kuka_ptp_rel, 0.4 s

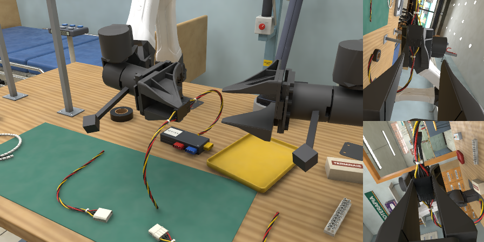R joints 20 13 132 -46 21 -89, 424 -11 169, 1 100 -5, -15 -5 -99, 23. L joints 19 -7 152 -52 36 -90, 391 69 188, 29 -96 -3, 5 -1 100, 50. Camera 805 279 393, -72 -53 -45, -59 81 0

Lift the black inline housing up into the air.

R: PTP_REL {A1 -0.11, A2 1.52, A3 -1.34, A4 -3.19, A5 -1.25, A6 -0.64}
R: GRIP(12.8)
L: PTP_REL {A1 0.34, A2 0.90, A3 0.39, A4 -2.70, A5 -0.13, A6 -1.76}
